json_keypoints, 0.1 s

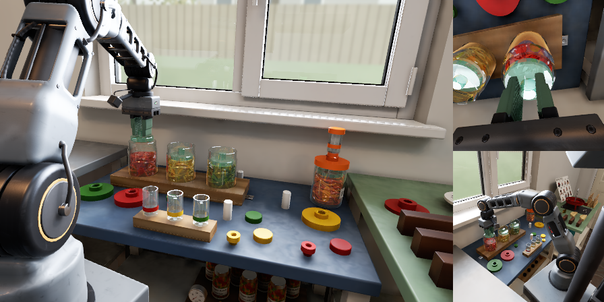R 518 197 163, 0 -1 -100, -19 98 0, 21. Base. Camera -116 -356 338, 88 38 -27, 41 -91 5
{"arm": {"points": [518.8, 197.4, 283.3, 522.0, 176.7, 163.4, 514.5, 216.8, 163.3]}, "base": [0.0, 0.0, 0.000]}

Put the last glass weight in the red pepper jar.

{"arm": {"points": [518.7, 197.5, 258.2, 521.3, 180.6, 138.3, 515.2, 213.0, 138.2]}}
